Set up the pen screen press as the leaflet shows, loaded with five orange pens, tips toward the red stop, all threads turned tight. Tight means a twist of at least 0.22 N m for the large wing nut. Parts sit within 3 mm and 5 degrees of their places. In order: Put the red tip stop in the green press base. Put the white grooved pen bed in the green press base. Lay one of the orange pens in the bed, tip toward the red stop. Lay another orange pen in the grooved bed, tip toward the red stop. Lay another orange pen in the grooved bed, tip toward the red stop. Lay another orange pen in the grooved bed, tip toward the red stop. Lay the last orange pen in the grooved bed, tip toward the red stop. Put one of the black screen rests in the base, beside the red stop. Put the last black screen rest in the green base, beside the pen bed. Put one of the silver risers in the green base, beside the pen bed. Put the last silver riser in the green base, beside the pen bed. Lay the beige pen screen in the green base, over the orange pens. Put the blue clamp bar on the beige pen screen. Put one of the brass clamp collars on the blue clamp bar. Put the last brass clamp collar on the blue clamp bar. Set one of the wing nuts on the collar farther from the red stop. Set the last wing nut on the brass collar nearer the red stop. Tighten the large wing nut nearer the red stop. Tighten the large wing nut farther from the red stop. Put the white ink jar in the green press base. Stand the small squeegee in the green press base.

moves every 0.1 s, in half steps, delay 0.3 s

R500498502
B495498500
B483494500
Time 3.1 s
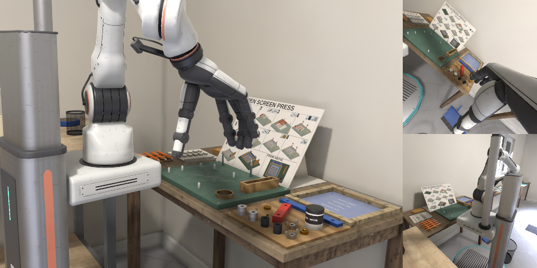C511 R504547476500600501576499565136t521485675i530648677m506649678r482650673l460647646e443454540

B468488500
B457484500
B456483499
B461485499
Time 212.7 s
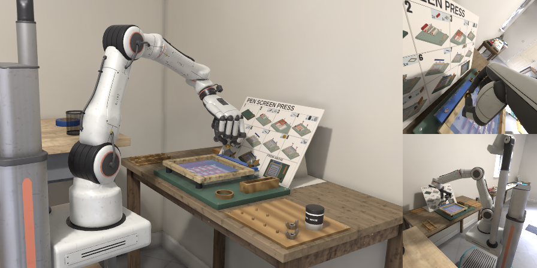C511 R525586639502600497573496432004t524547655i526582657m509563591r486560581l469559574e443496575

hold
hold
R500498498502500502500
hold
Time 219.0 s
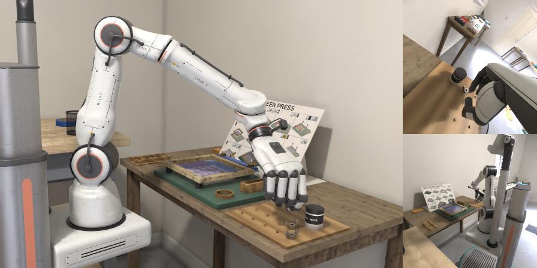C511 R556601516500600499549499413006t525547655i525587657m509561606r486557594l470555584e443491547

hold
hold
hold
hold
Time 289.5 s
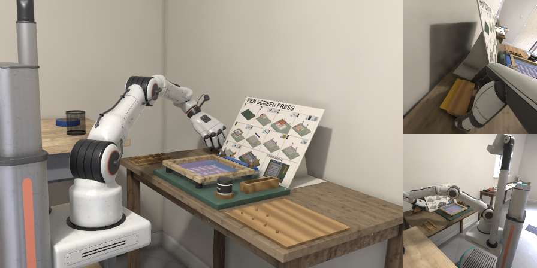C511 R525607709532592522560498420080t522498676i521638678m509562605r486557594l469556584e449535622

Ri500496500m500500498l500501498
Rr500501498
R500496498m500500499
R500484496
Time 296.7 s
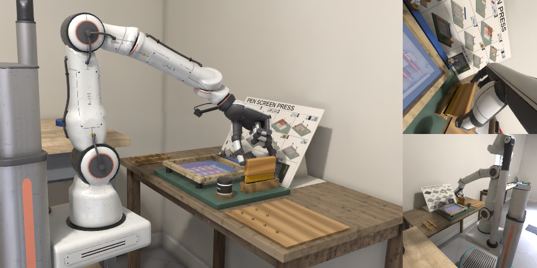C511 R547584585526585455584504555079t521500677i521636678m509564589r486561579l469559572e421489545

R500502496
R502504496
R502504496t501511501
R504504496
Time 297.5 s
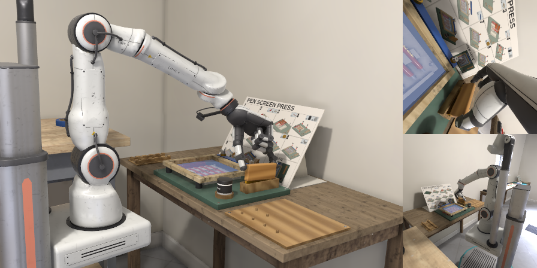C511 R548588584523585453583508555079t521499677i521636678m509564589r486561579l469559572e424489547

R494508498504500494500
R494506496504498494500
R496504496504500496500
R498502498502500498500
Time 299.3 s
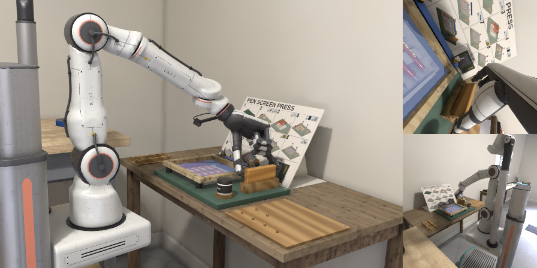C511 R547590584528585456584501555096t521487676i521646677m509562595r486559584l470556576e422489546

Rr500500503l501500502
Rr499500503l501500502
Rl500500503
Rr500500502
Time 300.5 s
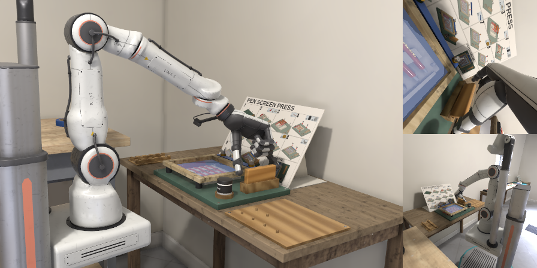C511 R547590584528585456584501555097t521486675i521646677m509562605r486557594l470556584e422489546

R486440521
R491418515
R496402506
R502402494
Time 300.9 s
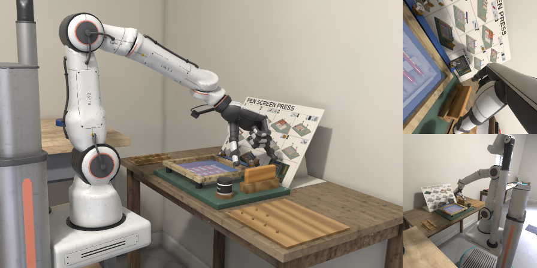C511 R545584587528585456583501555097t521486675i521646677m509562605r486557594l470556584e419490544

R505418488
R507442487
R505470492
hold
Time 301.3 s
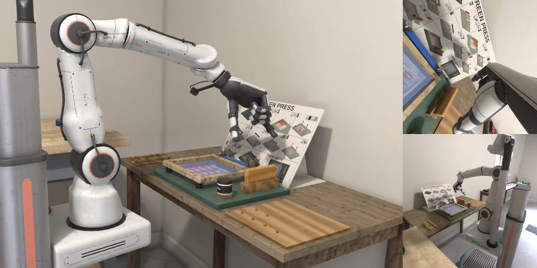C511 R544562589528585456583501555097t521486675i521646677m509562605r486557594l470556584e415490541

R500498500
hold
hold
R500498498
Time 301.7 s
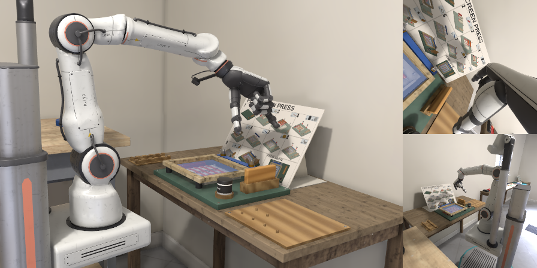C511 R545557587528586456583501555097t521486675i521646677m509562605r486557594l470556584e414490541

hold
hold
hold
hold
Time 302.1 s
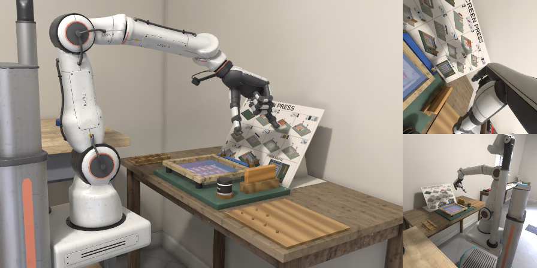C511 R545556588528585456583501555097t521486675i521646677m509562605r486557594l470556584e414490541

hold
hold
hold
hold
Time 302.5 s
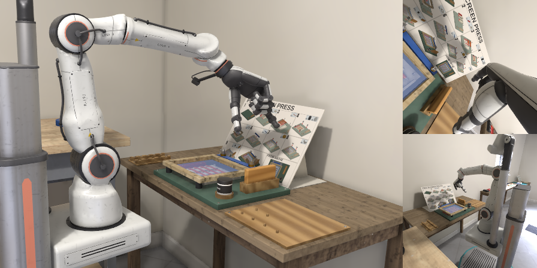C511 R545556588528585456583501555097t521486675i521646677m509562605r486557594l470556584e414490541

hold
hold
hold
hold
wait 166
done
